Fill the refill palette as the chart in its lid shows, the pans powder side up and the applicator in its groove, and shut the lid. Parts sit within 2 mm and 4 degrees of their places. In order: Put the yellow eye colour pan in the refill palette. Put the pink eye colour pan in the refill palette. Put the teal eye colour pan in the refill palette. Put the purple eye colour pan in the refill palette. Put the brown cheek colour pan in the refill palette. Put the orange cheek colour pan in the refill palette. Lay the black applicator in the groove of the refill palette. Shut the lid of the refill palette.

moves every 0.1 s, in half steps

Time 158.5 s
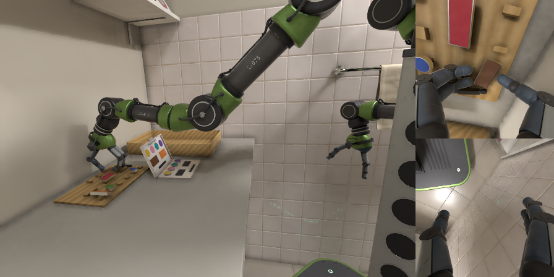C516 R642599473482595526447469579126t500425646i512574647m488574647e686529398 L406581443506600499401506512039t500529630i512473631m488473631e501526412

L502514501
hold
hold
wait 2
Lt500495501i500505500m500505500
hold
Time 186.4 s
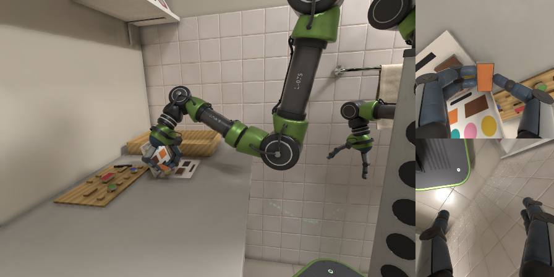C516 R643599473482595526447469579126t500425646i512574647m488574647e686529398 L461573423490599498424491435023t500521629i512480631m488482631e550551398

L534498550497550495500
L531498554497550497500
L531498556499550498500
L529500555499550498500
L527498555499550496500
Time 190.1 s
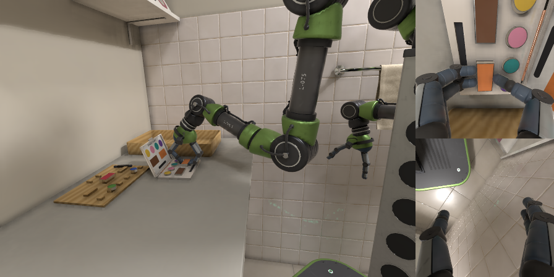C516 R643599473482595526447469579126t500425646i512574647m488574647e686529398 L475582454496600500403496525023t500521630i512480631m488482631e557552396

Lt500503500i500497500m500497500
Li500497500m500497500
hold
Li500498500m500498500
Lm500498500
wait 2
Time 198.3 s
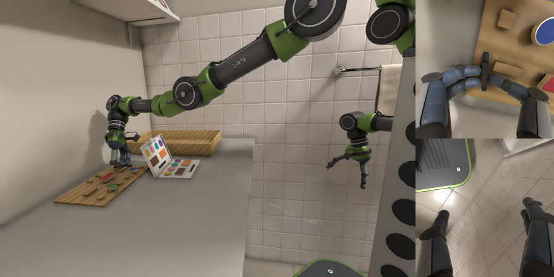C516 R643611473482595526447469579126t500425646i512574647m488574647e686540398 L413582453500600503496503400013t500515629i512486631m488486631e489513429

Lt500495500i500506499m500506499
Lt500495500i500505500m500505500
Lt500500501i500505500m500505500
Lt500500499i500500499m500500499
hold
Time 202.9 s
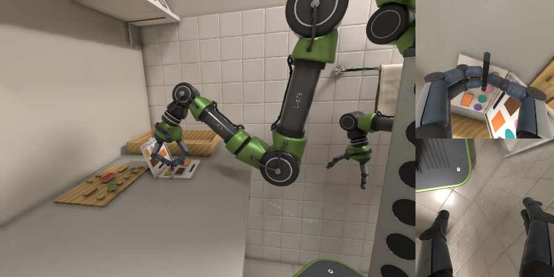C516 R643611473482595526447469579126t500425646i512574647m488574647e686540398 L468572425503600499401503490006t500512629i512489630m488489630e550563397

L577508593503540497500
L567512584503536497500
L550522563502526499500
L532530542502518499500
L517538521
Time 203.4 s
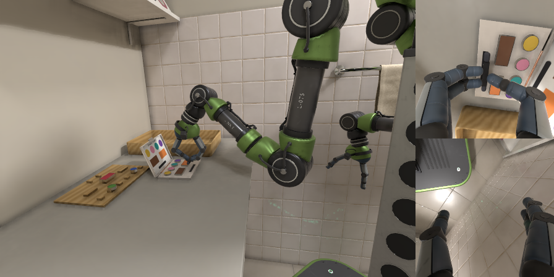C516 R643611473482595526447469579126t500425646i512574647m488574647e686540398 L482575443503600499401503516006t500512629i512489630m488489630e556563396

L508538508
L503528503
hold
hold
hold
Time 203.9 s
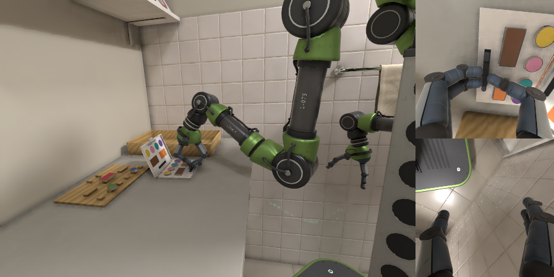C516 R643611473482595526447469579126t500425646i512574647m488574647e686540398 L482580444504600499402504518006t500512629i512489630m488489630e558564395

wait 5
L500502500
hold
hold
hold
hold
L500504500
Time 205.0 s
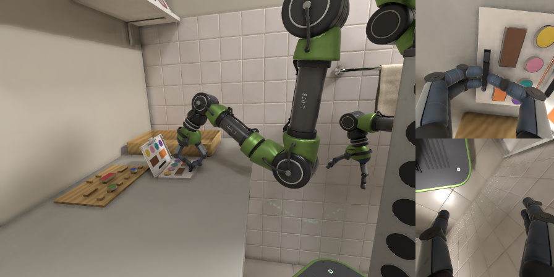C516 R643611473482595526447469579126t500425646i512574647m488574647e686540398 L482581444504600500402504518006t500512629i512489630m488489630e558564395

L498510499
L501510498
L501506498
hold
Lt500501500i500499500m500499500
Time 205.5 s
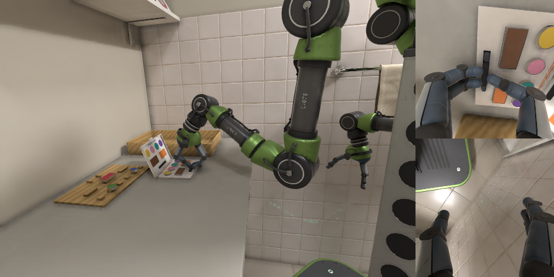C516 R643611473482595526447469579126t500425646i512574647m488574647e686540398 L482582444504600500402504518006t500512629i512489630m488489630e558564394

Lt500503500i500498500m500498500
Li500497500m500497500
hold
Lt500502501
Lt500502501
hold
Lt500503501
hold
Lt500503502
hold
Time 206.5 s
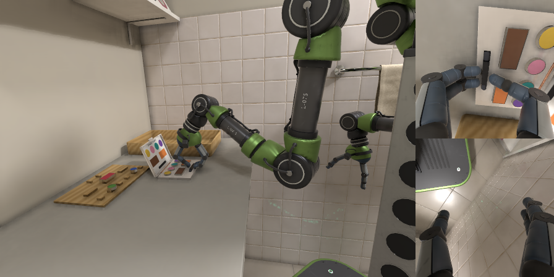C516 R643611473482595526447469579126t500425646i512574647m488574647e686540398 L482582444504600500402504518013t500516628i512486630m488486630e559564394

L500490500
L498474501
L493452502500498500500t500510501i500491500m500491500
L488432505499494502500t500516499i500483500m500482500
L481418508499490502500t500523510i500475511m500475511
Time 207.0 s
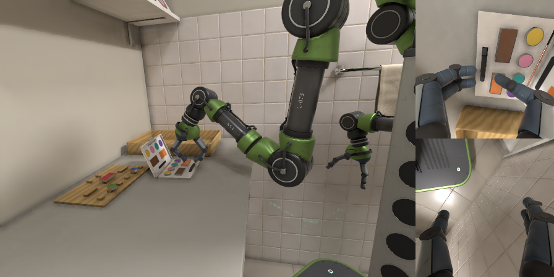C516 R643611473482595526447469579126t500425646i512574647m488574647e686540398 L481574445503600500401503516035t500528630i512476631m488475631e555563397

L479410509499488502500t500526515i500477515m500477515
L477408510499486502500t500526514i500471514m500472514
L477408510499486502500t500526507i500476507m500476507
L475408510501486504500t500527502i500471502m500471502
L475410510501488502500t500519500
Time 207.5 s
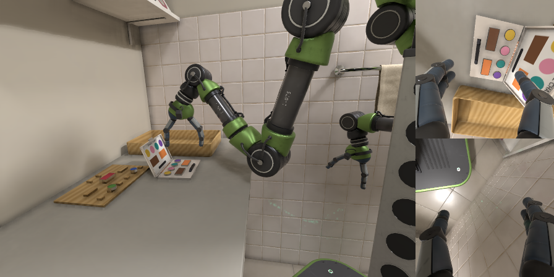C516 R643611473482595526447469579126t500425646i512574647m488574647e686540398 L476558447501600500400501508109t500565646i512438647m488439647e543560406

L466418512499488502500
L453430514499488502500
L438456517499490502500
L427486518
L430518515
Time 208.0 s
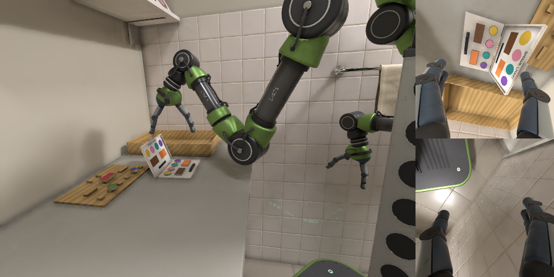C516 R643611473482595526447469579126t500425646i512574647m488574647e686540398 L464546450500600500400500500126t500575645i512426646m488426646e530554415

L444540510
L467552506
L490558499
L516546496
L539526492
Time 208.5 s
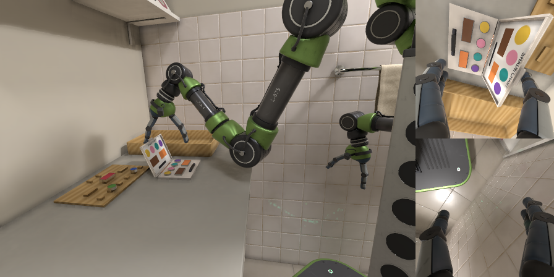C516 R643611473482595526447469579126t500425646i512574647m488574647e686540398 L459555451500600500400500500126t500575645i512426646m488426646e531555413

L559504489
L572490486
L579486484
L581490482
L581498482
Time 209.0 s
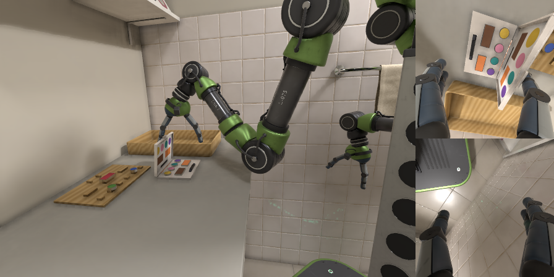C516 R643611473482595526447469579126t500425646i512574647m488574647e686540398 L474555448499600500400499500126t500575645i512426646m488426646e539559409

L581504484
L579514484
L576524485
L572534486
L566542486
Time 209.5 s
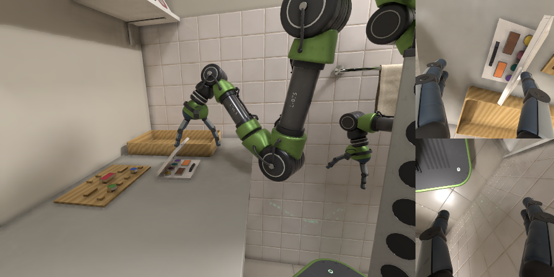C516 R643611473482595526447469579126t500425646i512574647m488574647e686540398 L490559445500600500400500500126t500575645i512426646m488426646e551562402

L555544488
L544542491
L535540493
L528540495
L524540494
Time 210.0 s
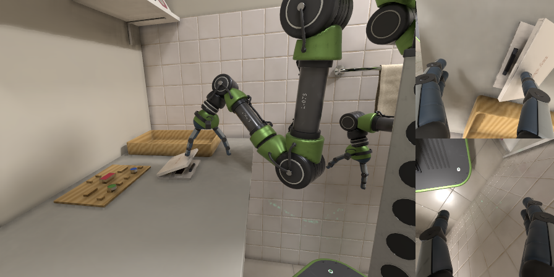C516 R643611473482595526447469579126t500425646i512574647m488574647e686540398 L497567444500600500400500500126t500575645i512426646m488426646e561564393

L520540495
L516532496
hold
hold
hold
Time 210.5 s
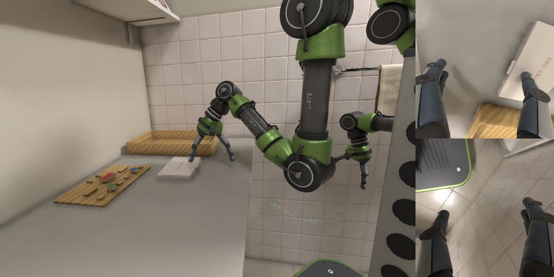C516 R643611473482595526447469579126t500425646i512574647m488574647e686540398 L500573444500600500400500500126t500575645i512426646m488426646e565564389

hold
hold
L500480500
L500458500
L500432500
L500420500
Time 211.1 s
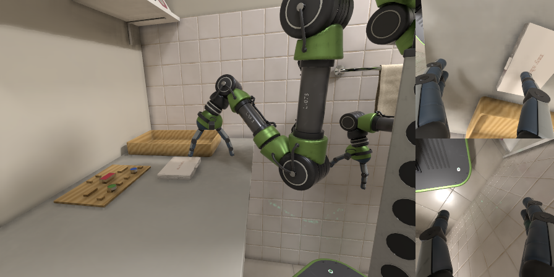C516 R643611473482595526447469579126t500425646i512574647m488574647e686540398 L500566444500600500400500500126t500575645i512426646m488426646e562564391

L502422501
L502434501
L502456499
L501476498
hold
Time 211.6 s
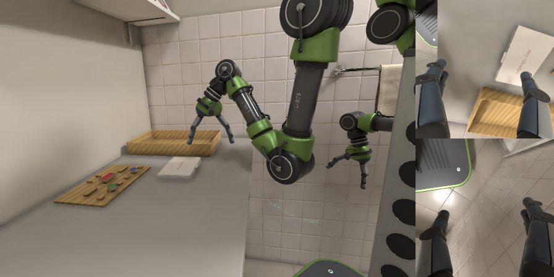C516 R643611473482595526447469579126t500425646i512574647m488574647e686540398 L500556444500600500400500500126t500575645i512426646m488426646e556563399

hold
hold
hold
hold
hold
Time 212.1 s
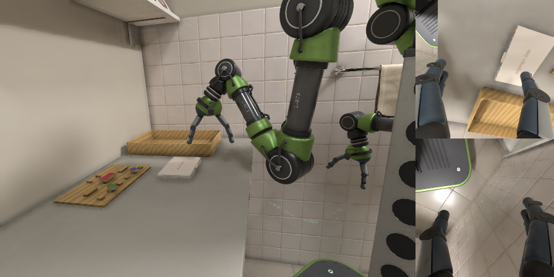C516 R643611473482595526447469579126t500425646i512574647m488574647e686540398 L500555443500600500400500500126t500575645i512426646m488426646e556563399

hold
hold
hold
hold
hold
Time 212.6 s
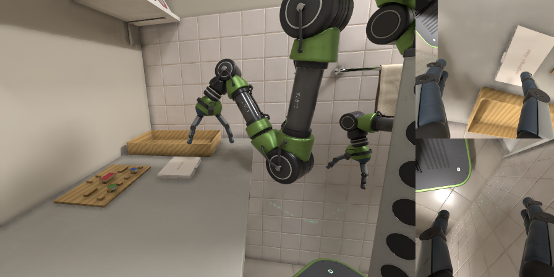C516 R643611473482595526447469579126t500425646i512574647m488574647e686540398 L500555443500600500400500500126t500575645i512426646m488426646e556563399

done
